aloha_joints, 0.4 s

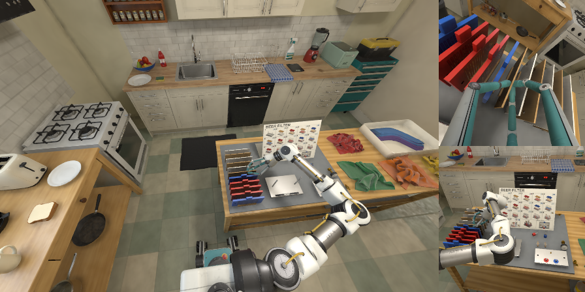R joints 81 73 -75 103 127 -73 24, 528 -263 109, 0 70 -71, 100 1 0, 0, tips 0 -9 199, 5 3 199, -4 3 199. Torso joints 334. Base. Camera 93 -19 991, 60 -6 -80, -11 -99 -1
[1.408, 1.282, -1.315, 1.798, 2.219, -1.274, 0.412, 0.00, 0.000, -0.009, 0.199, 0.005, 0.003, 0.199, -0.004, 0.003, 0.199, 0.334, 0.000, 0.000, 0.000]

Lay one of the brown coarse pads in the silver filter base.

[1.419, 1.283, -1.308, 1.799, 2.223, -1.286, 0.424, 0.04, 0.000, 0.005, 0.194, -0.009, -0.007, 0.192, 0.011, -0.007, 0.192, 0.334, 0.000, 0.000, 0.000]
